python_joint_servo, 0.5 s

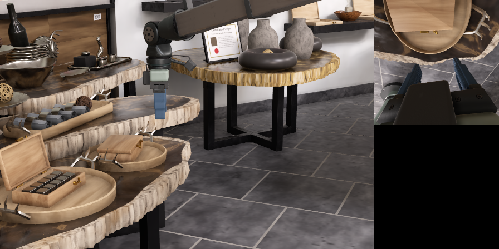R joints 64 74 228 218 0 -74 -44, 454 -815 138, 0 0 -100, -33 -94 0, 70. Camera 926 743 517, -32 -91 -25, -94 34 -1
arm.servo_j([1.111, 1.294, 0.228, 0.218, -0.001, -1.296, -0.772])
arm.gripper.move(0.070)

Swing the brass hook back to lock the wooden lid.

finish()
